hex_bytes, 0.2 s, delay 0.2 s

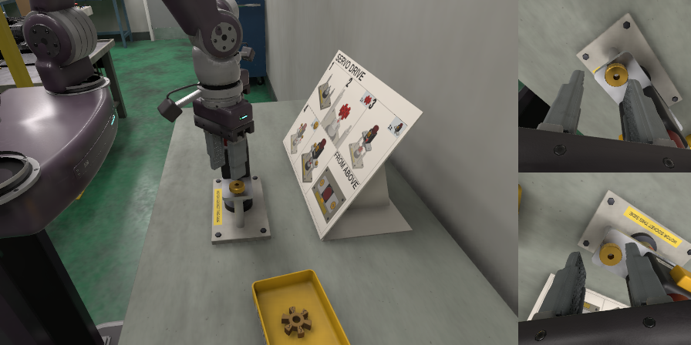R -68 317 504, -1 100 0, -74 0 68, 43. L -78 318 682, 0 100 0, 74 0 -68, 42. Base. Camera 489, -2 55 83, 100 4 0

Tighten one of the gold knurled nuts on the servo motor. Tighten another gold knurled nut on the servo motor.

9537CD6F580A7FF7FF4DC8096A36F17F68038004DA800800800
